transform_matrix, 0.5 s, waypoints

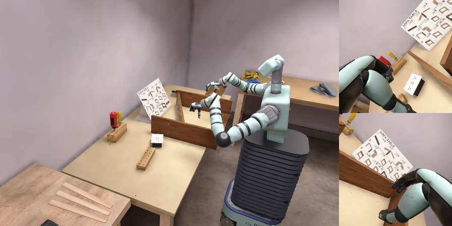R 539 -220 1013, 26 0 -97, 97 0 26, 48, tips 13 9 104, 18 70 106, 3 70 105. L 541 220 1012, 26 0 -97, -97 0 -26, 36, tips 13 14 102, 18 -35 54, 4 -34 54. Base. Camera 108 1608 1787, 35 -81 -47, -91 -42 4
right matrix: 0.004 0.965 0.261 0.539 1.000 -0.003 -0.004 -0.220 -0.003 0.261 -0.965 1.013; gripper: 0.048; thumb: 0.013 0.009 0.104; index: 0.018 0.070 0.106; middle: 0.003 0.070 0.105
left matrix: -0.003 -0.966 0.258 0.541 -1.000 0.004 0.003 0.220 -0.004 -0.258 -0.966 1.012; gripper: 0.036; thumb: 0.013 0.014 0.102; index: 0.018 -0.035 0.054; middle: 0.004 -0.034 0.054
base: 0.000 0.000 0.000

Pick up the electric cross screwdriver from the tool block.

right matrix: 0.004 0.966 0.260 0.539 1.000 -0.003 -0.004 -0.220 -0.003 0.260 -0.966 1.013; gripper: 0.047; index: 0.018 0.070 0.105
left matrix: -0.019 -0.967 0.255 0.541 -1.000 0.019 -0.005 0.220 0.000 -0.255 -0.967 1.012; gripper: 0.081; thumb: 0.013 0.011 0.103; index: 0.018 -0.089 0.105; middle: 0.003 -0.089 0.105
base: 0.000 -0.001 0.000
